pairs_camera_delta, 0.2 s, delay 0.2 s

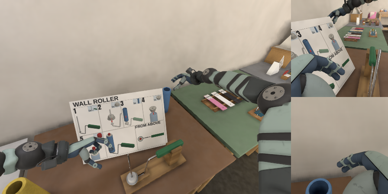R 164 -73 726, -71 51 49, 9 -62 78, 75, tips 13 -4 104, 20 83 105, 5 83 105, -9 34 56. L -140 204 436, 72 66 23, -39 65 -65, 49, tips 13 -8 105, 20 -70 105, 5 -70 106, -8 -34 55. Base. Head -11 39. Camera 626, 0 -77 -63

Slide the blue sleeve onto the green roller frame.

R: position x=-1 y=+4 z=+3 rotation rx=+0.2 ry=+0.3 rz=+0.0 grip=+1 thumb thumb_x=+0 thumb_y=+0 thumb_z=+0 index index_x=+0 index_y=+0 index_z=+0 middle middle_x=+0 middle_y=+0 middle_z=+0 ring ring_x=+0 ring_y=+0 ring_z=+0 | L: position x=+0 y=-1 z=-1 rotation rx=+0.0 ry=+0.0 rz=-0.1 grip=+1 thumb thumb_x=+0 thumb_y=+0 thumb_z=+0 index index_x=+0 index_y=+0 index_z=+0 middle middle_x=+0 middle_y=+0 middle_z=+0 ring ring_x=+0 ring_y=+0 ring_z=-1 | base forward=+0 left=+0 turn_left=+0.0
